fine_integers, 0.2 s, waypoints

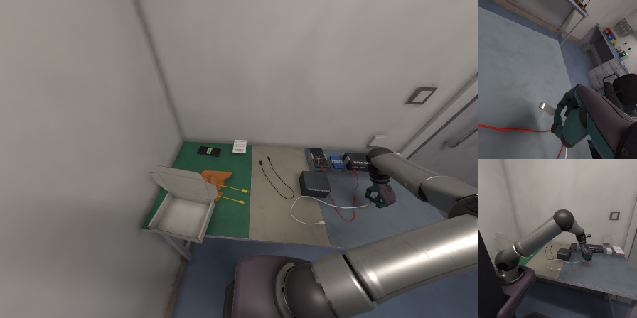R 420 -392 80, 0 13 -99, -66 -74 -10, 0, tips 17 39 107, 19 52 109, 7 44 66, -10 42 58, -22 41 53. Base. Camera 21 159 729, 68 7 -73, 10 -100 0
42036,-39220,7994,-28197,10640,687,0,1668,3898,10657,1894,5204,10863,681,4435,6563,-1034,4221,5841,-2191,4115,5259,0,0,0

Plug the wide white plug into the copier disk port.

44509,-42519,7089,-29736,6002,778,0,2068,5998,9157,2394,3204,9263,679,4432,6532,-1066,4248,5816,-2166,4134,5227,-5,-2,0
